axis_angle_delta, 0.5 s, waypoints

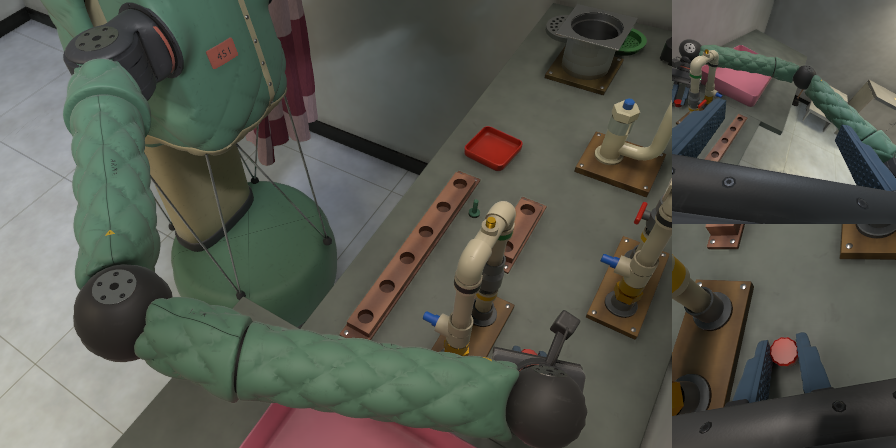R 922 -283 26, -21 64 -74, 95 31 0, 25. L 561 38 454, 12 -96 -26, -97 -17 18, 110. Base. Camera 954 -723 817, -40 49 -77, 83 56 -8

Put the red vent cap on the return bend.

right position: -1.2 0.2 19.7; rotation: -1.00 -0.01 0.01 0.4; gripper: 1.5
left position: 0.0 0.0 0.0; rotation: -0.29 -0.96 -0.04 0.1
base: 0.0 0.0 0.0
